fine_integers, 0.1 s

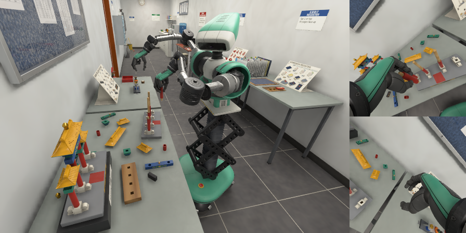R 498 -299 350, 0 0 -100, 100 8 0, 41, tips 15 19 124, 24 75 125, 6 75 125, -10 40 66, -21 39 59. L 386 12 295, 1 1 -100, -100 0 -1, 11, tips 15 -33 124, 25 -59 126, 6 -59 124, -10 -43 56, -22 -42 51. Base. Camera 536 983 672, -21 -84 -50, -97 22 3
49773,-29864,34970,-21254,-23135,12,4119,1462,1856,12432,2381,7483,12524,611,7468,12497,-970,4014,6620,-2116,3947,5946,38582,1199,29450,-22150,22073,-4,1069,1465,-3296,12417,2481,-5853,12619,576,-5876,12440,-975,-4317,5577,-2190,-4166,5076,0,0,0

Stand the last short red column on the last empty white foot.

49796,-29877,34943,-21246,-23133,-6,4109,1470,1845,12433,2376,7407,12520,608,7472,12493,-977,4034,6542,-2175,3957,5890,40300,-4442,29217,-22295,22024,-85,0,1741,-4552,12036,2274,-4934,12304,566,-5539,12293,-985,-4340,5561,-2157,-4168,5075,-12,4,2
